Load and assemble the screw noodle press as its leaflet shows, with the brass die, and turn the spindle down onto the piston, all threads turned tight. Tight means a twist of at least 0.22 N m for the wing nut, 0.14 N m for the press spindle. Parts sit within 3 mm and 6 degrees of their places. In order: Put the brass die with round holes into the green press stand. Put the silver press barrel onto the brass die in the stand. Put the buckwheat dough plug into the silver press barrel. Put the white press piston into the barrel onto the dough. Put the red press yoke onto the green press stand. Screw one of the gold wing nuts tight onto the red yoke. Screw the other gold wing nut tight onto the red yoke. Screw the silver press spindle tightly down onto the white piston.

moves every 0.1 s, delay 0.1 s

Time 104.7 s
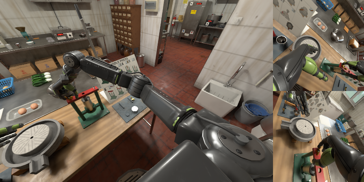C543 R408592340501600499401501484031t515514624i516577626m506544574r490540566l478539560e501566330 L384585291542547578585449485096t515512623i521394624m504394625r487393622l472396602e383595189

Ri499505500
hold
Ri498502500
R501499500t500506500i498495500
R499500500t500512500i499489500
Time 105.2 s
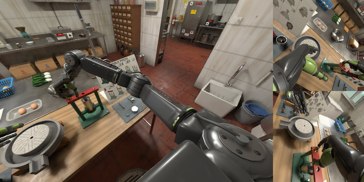C543 R408592340500600499401500485033t515514624i516581626m506544574r490540566l478539560e501566330 L384585291542547578585449485096t515512623i521394624m504394625r487393622l472396602e383595189

R496501499t500512500i499488500
R496501498t500506500
R498502498t501504499i501492498m500500499l501500499
R500501498t501511497i502486496m500500497r500500497l501500498
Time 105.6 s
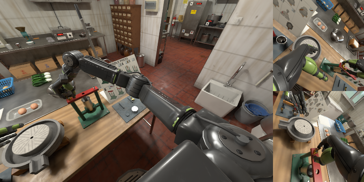C543 R406592340500600499401500485017t515526624i515571626m506544574r490540566l478539560e499566329 L384585291542547578585449485096t515512623i521394624m504394625r487393622l472396602e383595189

R501501498500502500500t502519495i503480494l501500497
R501500498500514500500t501517495m500500497r500500497
R502499499500527500500i501487496m500500497r500500497l501500497
R502500500500532500500t502511497i500491497m500500497r500500497
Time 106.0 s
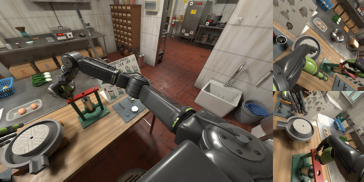C543 R405593339501600499400501499004t514533622i517561623m507544571r490540563l479539557e501567330 L384585291542547578585449485096t515512623i521394624m504394625r487393622l472396602e383595189

R502500500500533500500t503504499i500496499m500500497l500500498
R502500501500532500500t503503500i500497500m500500497r500501497l500500498e498495500
R502500501500531500500m500500497l500500498
R502500501500528500500t504505499i500495499m500500497r500501497l500501498
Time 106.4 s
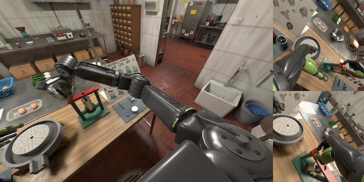C543 R405593339500600499408500539005t512533623i517561624m507544567r490540560l479539554e501566331 L384585291542547578585449484096t515512623i521394624m504394625r487393622l472396602e383595189

R502500501500524500500m500500497l500501498
R503500501500520499500t505504500i499497500m500501498r500501498
R503500501500516499500t506503500i499498500r500502499l500501499
R503500501500510500500t506501500i498500500m500501501r500502500l500501501
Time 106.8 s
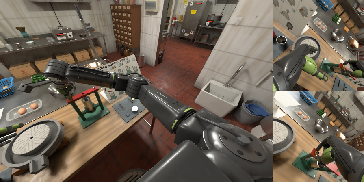C543 R405592339499600499429500571005t509532623i517561624m507544564r490541557l478540552e497565328 L384585291542547578585449485096t515512623i521394624m504394625r487393622l472396602e383595189

Rt507500501m500500503r500500502l500500502
Ri498502500m500499504r500499503l501499503
Rt507499501m500499504r500499504l501499503
Rt507499501i498503501r500500502
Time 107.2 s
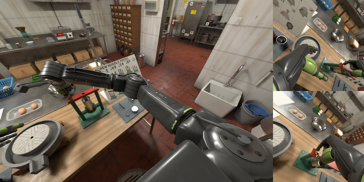C543 R405593339499600499433500574006t508531623i517561624m507544567r490541559l479540554e497565328 L384585291542547578585449485096t515512623i521394624m504394625r487393622l472396602e383595189

R503497502500499499500t507494501i498507501m500500502r500500502l500500502
R504492502500496499500t507486501i498515501m500500504r500499503l500499502
R507486501500492500500t506481501i498520501m500500505r500499505l500499503
R512481501501489500500t506483500i498519500m499500505r500499503
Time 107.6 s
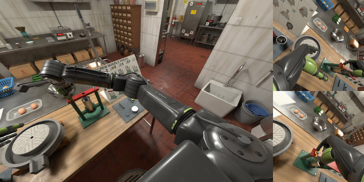C543 R406591339500600499430500571018t511523624i516568625m507543571r490541563l479539557e498564329 L384585291542547578585449485096t515512623i521394624m504394625r487393622l472396602e383595189

R525483501501491500500t503489500i499514499r500500502
R537487499500494500500t501496500i500505499l500500502
R547493499i500500501e537505518
R550498501t500501500i500497500e542507517
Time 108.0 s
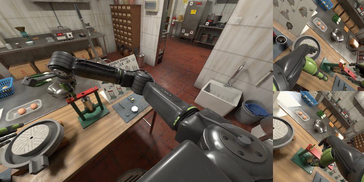C543 R417585339500600501422499563039t515510624i515585625m506544575r490540565l479539559e510564335 L384585291542547578585449484096t515512623i521394624m504394625r487393622l472396602e383595189

R550506508e544511514
R547514515i500499500e544515510
R545520520499501499500e545515507
R543523523e546514504
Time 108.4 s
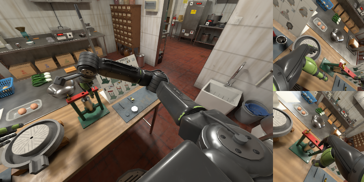C543 R437589344500600501422499563037t515511624i515582625m506544575r490540566l478539560e530570340 L384585291542547578585449484096t515512623i521394624m504394625r487393622l472396602e383595189

R543524524
R543524524500501500500
R542525524500502500500
R542525525
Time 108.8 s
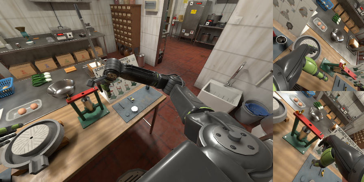C543 R455600355500600500424500564037t515511624i515583626m506544575r490540566l478539560e550576339 L384584291542547578585449484096t515512623i521394624m504394625r487393622l472396602e382595189

R542524524500501500500
R542524524500501500500
R542524524500501500500
R541525525500502500500
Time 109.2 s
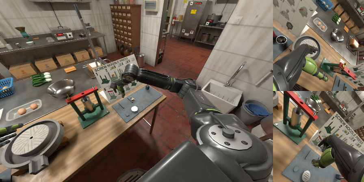C543 R473611365500600500425500566037t515511624i515583626m506544575r490540566l478539560e567578334 L384584291542547578585449485096t515512623i521394624m504394625r487393622l472396602e382595189

R537525524e529497489
R532526524500501500500
R521527524
R509528523
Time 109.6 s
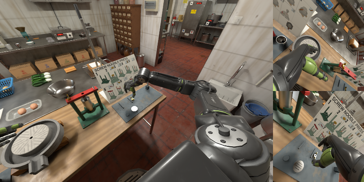C543 R488623376500600500426500567037t515511624i515583626m506544575r490540566l478539560e576578331 L384584291542547578585449485096t515512623i521394624m504394625r487393622l472396602e382595189

R502529522501501500500
R499527520
R500521515
R500513509
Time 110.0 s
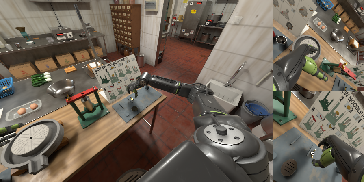C543 R489635386501600500426500568037t515511624i515583626m506544575r490540566l478539560e572583331 L384584291542547578585449485096t515512623i521394624m504394625r487393622l472396602e382595189

R500505504
hold
hold
hold
R501499499
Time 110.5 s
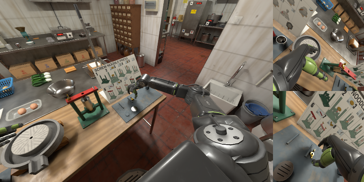C543 R489637388500600501426500568037t515511624i515583626m506544575r490540566l478539560e571583331 L384584291542547578585449485096t515512623i521394624m504394625r487393622l472396602e382595189

R500499499
hold
hold
R500499499
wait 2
R500503499
R500508499
R500514499499501501500
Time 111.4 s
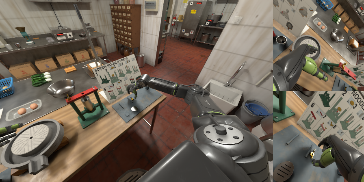C543 R488639388500600501426500568037t515511624i515583626m506544575r490540566l478539560e571584331 L384584291542547578585449485096t515512623i521394624m504394625r487393622l472396602e382595189

R501516500
R501514500
R500509499
R500504499
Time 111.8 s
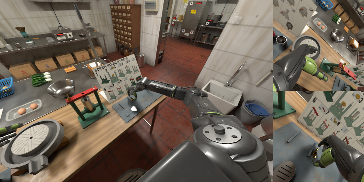C543 R489645388500600500427500568037t515511624i515583626m506544575r490540566l478539560e570587330 L384584291542547578585449485096t515512623i521394624m504394625r487393622l472396602e382595189

hold
hold
hold
R501499500500498500500t500505500i500495500
R501499500500497500500
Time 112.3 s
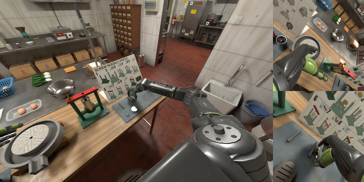C543 R488646388500600500427500568037t515511624i515583626m506544575r490540566l478539560e569587330 L384584291542547578585449485096t515512623i521394624m504394625r487393622l472396602e382595189

Ri500495500
Rt500504500i500495500
Ri500495500
Rt500503500i500495500
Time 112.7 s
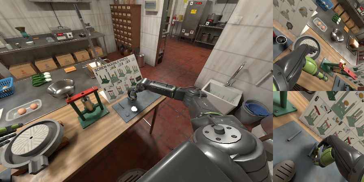C543 R489646388500600500425500566029t515516624i515576626m506544574r490540566l478539560e569587330 L384584291542547578585449485096t515512623i521394624m504394625r487393622l472396602e382595189

Rt500504500i500494500
Ri500494500
Ri500496499
Rt500511498i501489497m501500497r500500498l501501498
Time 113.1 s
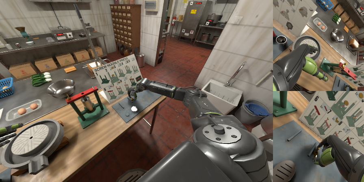C543 R489646388500600500425500566025t515518624i515573626m506543574r490540566l478539560e569587330 L384584291542547578585449485096t515512623i521394624m504394625r487393622l472396602e382595189

Rt501519496i502482495r500500497
Rt501521495i502481495m500500497l501500497
Rt501521495i502480495m500500497r500500497l501500497
Rm500500497r500500497
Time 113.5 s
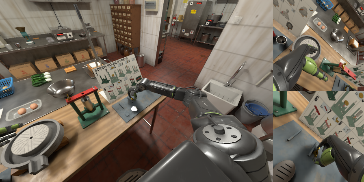C543 R489646388500600500425500566023t515520624i515572625m506544571r491540563l479539557e569587330 L384584291542547578585449485096t515512623i521394624m504394625r487393622l472396602e382595189

Ri503480495m500500497l500500498
Rm500500497r500500497l500500498
hold
R501498500m500500497r499501497l500501498
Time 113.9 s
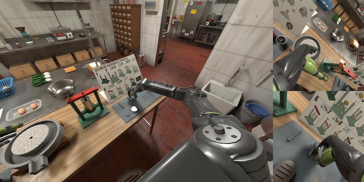C543 R489646388500600500425500566023t515520624i515572625m506544567r491540560l479539555e569587330 L384584291542547578585449485096t515512623i521394624m504394625r487393622l472396602e382595189

R500494499
R499488498501499500500m500500497l500501498
R495478495501497500500
R489469492501494500500t502520496m500501498r500501499l500501498
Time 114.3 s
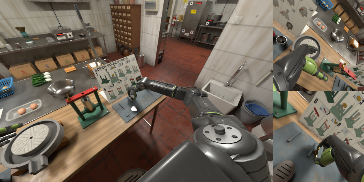C543 R488643388500600501424499566023t515520624i515572625m506544564r490541557l478541553e570586330 L384584291542547578585449485096t515512623i521394624m504394625r487393622l472396602e382595189

R481462487500490500500
R474459483500486500500e488486510
R470458482500484500500r500501499
R469458481499483500500
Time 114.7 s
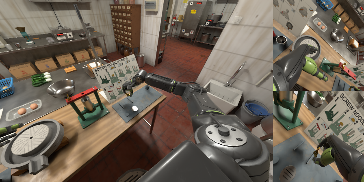C543 R479627382500600501415499552024t515520624i515572625m506545563r490542557l478541551e568581333 L384584291542547578585449485096t515512623i521394624m504394625r487393622l472396602e382595189

R469459481499483500500
R470459481500483500500
R470458481500483500500
R469458482500483500500
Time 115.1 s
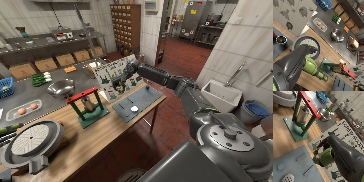C543 R464607373500600501403500526024t515520624i515572625m506545563r490542556l478542551e555575339 L384584291542547578585449485096t515512623i521394624m504394625r487393622l472396602e382595189

R469458482500483500500
R470459481499483500500
R470459481499483500500
R470461482500484500500
